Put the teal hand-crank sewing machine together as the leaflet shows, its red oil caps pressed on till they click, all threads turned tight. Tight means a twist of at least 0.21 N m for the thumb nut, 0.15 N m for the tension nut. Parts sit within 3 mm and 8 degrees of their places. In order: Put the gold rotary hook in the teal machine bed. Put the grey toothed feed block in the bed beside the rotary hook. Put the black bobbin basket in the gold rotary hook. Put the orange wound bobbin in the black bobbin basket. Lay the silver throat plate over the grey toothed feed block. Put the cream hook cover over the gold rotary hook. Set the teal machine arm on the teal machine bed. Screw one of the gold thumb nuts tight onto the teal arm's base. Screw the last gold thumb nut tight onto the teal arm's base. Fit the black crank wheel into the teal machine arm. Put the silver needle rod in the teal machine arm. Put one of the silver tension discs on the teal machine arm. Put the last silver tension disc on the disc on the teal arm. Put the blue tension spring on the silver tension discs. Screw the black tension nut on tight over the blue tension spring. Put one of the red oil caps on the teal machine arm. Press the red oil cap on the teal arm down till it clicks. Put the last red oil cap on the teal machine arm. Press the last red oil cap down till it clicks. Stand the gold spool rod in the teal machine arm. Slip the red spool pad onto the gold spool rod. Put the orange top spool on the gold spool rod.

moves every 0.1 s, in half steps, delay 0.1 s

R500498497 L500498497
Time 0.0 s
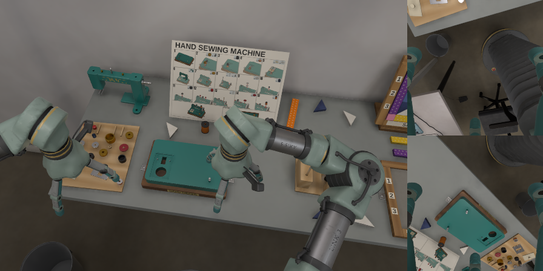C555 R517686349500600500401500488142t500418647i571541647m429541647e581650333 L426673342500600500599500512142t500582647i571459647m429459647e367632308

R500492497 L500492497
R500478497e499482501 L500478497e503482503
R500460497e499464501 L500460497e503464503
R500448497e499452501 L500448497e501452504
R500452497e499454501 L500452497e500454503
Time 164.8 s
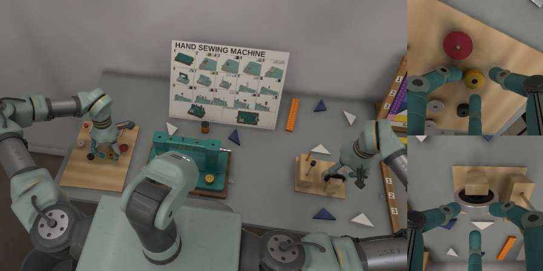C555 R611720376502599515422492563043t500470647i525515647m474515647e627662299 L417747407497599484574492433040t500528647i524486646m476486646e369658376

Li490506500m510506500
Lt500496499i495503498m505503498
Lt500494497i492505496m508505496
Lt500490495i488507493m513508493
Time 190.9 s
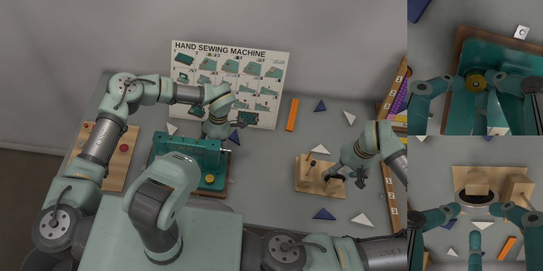C555 R611720376502599515422492563043t500470647i525515647m474515647e627663299 L510736405495599488560493420027t500523645i513484643m480499644e447655396

L497498497499454501500
L497498497500450500500m501499499
L496498499500448500500t500498499
L496498499501448499500
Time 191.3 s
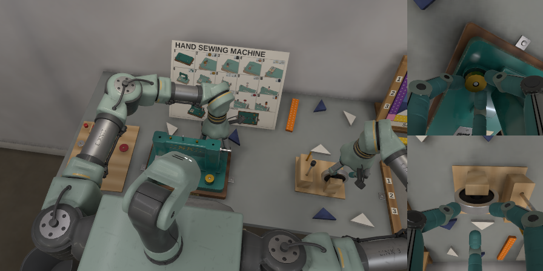C555 R611720376502599515422492563043t500470647i525515647m474515647e627663299 L510736405497599486577493437027t500523645i514483643m480497644e446656396

L497496497503450500500i499501500e484516504
L497496497506456500500m501501500
L497496497506468500500
Lt500497499
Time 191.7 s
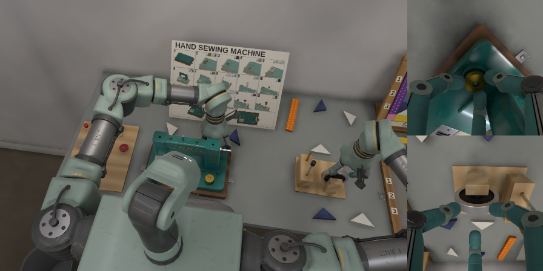C555 R611720376502599515422492563043t500470647i525515647m474515647e627662299 L510735405501599488591494459026t500523645i513484643m480497644e443658396

L499498499m501502500
Lt500503502i505505503m499493503
Lt500504502i505506503m498492503
Li503505503
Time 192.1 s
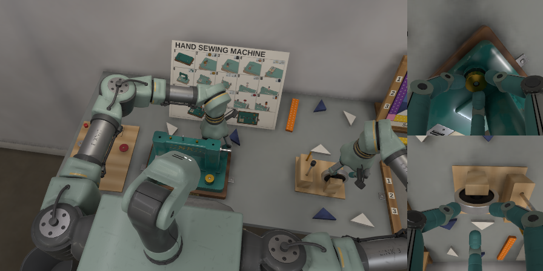C555 R611720376502599515422492563043t500470647i525515647m474515647e627662299 L510735405502599489593495464028t500524645i515486645m480493645e442658397

L497498497t500495498i496506497m508502497
Lt500482492i480512487m523513487
Lt500472485i469519475m534519475
hold
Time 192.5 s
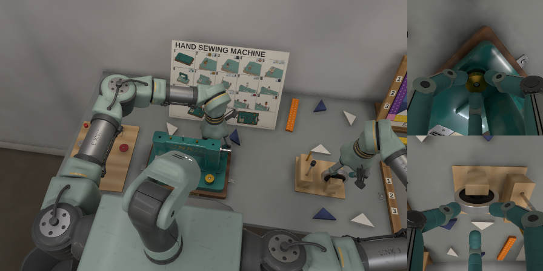C555 R611720376502599515422492563043t500470647i525515647m474515647e627662299 L510736405501599489593495464023t500522645i516491645m484491645e442659397

Lt500482491i477513484m524513484
Lt500480490i474514483m527515482
L497494497500506500500t500477488i471516479m530517478
L497496497500514500500t500475486i468517475m532519474
L497496497500520500500
L497494497500522500500m533518474
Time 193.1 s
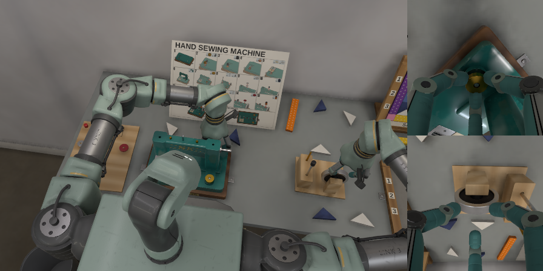C555 R611720376502599515422492563043t500470647i525515647m474515647e627662299 L510736405501599489592495461022t500521644i515491644m484491645e442659397

L496494496500522500500i470518476
L496494496500524500500
L496494496500524500500
L496494496500524500500
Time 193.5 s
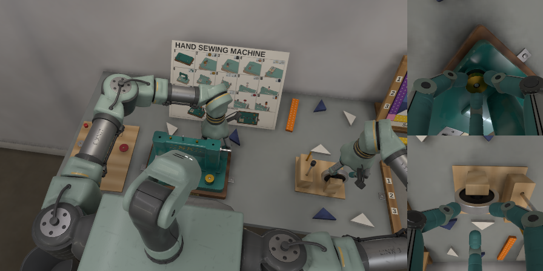C555 R611720376502599515422492563043t500470647i525515647m474515647e627662299 L510736405500599489587495450022t500521644i514490644m483493645e443658396

L496494496500524500500i471520476m535515474
L496494496500524500500
L497494497500524500500
L499494499500524500500t500480490i477519482m530509481
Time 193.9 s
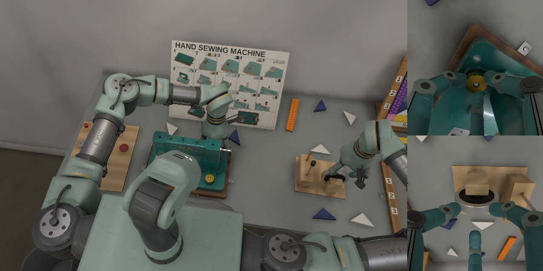C555 R611720376502599515422492563043t500470647i525515647m474515647e627662299 L510736405498599489580495440022t500521644i514488644m483495644e444657396

L499494499500524500500t500482491i479518484m528506483
L497494497500524500500t500479489i477521481m532508480
L497494497500524500500t500476487i474523477m535509476
L499494499500522500500t500475486i473525475m536509474
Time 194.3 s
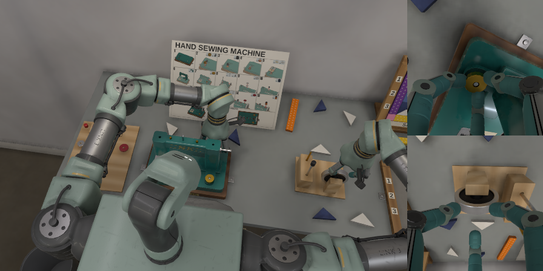C555 R611720376502599515422492563043t500470647i525515647m474515647e627662299 L510736405497599489572495431022t500521644i513487644m483495644e445657396

L499494499500522500500m537508474
L499494499500524500500i474527475
L497494500500524500500
L497494500500524500500i475529475m538506474
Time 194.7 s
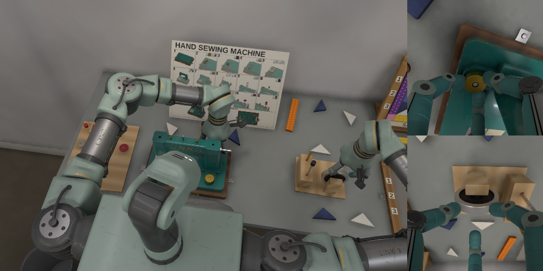C555 R611720376502599515422492563043t500470647i525515647m474515647e627662299 L510736405496599490563495423021t500520644i512486644m483496644e447656396

hold
Li476531474m538504474
hold
Li476532473m539502474
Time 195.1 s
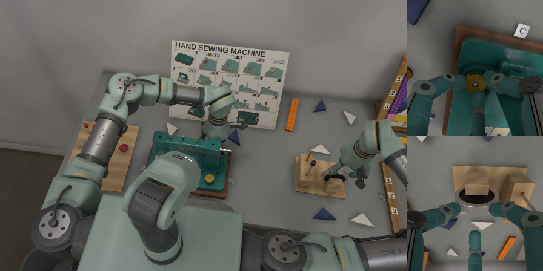C555 R611720376502599515422492563043t500470647i525515647m474515647e627662299 L510736405495599490557495418021t500520644i512486644m483497644e447655396

hold
Lt499476486i477532474m539501474
Lt499482491i479525481m532503481
Lt500494498i492508496m510502496
